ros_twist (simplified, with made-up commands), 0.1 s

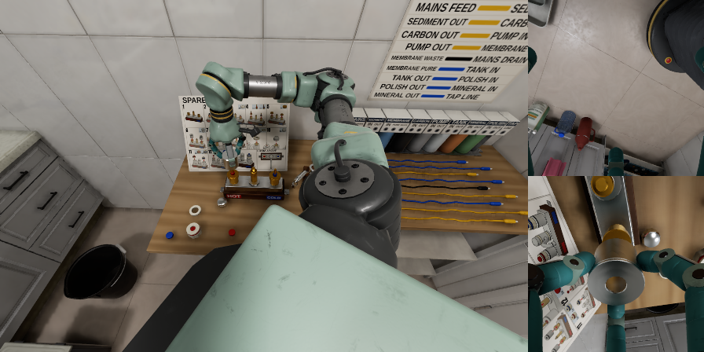R 406 -393 190, 0 0 -100, 20 98 0, 44, tips 0 -30 146, 26 14 147, -27 16 146. L 345 385 337, 0 0 -100, 0 -100 0, 142, tips 0 82 147, 71 -41 147, -71 -41 147. Base. Head -57 50. Camera 66 -65 650, 34 -54 -77, -84 -54 0

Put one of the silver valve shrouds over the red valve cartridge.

right_twist: {linear: {x: -0.001, y: 0.000, z: -0.039}, angular: {x: 0.00, y: 0.00, z: 0.00}}
right_gripper: {position: 0.029}
right_thumb: {thumb_x: 0.000, thumb_y: 0.000, thumb_z: 0.000}
right_index: {index_x: 0.000, index_y: 0.000, index_z: 0.000}
right_middle: {middle_x: 0.000, middle_y: 0.000, middle_z: 0.000}
left_twist: {linear: {x: 0.000, y: 0.000, z: 0.000}, angular: {x: 0.00, y: 0.00, z: 0.00}}
left_gripper: {position: 0.142}
left_thumb: {thumb_x: 0.000, thumb_y: 0.000, thumb_z: 0.000}
left_index: {index_x: 0.000, index_y: 0.000, index_z: 0.000}
left_middle: {middle_x: 0.000, middle_y: 0.000, middle_z: 0.000}
cmd_vel: {linear: {x: 0.000, y: 0.000}, angular: {z: 0.00}}
head: {pan: 0.00, tilt: 0.00}
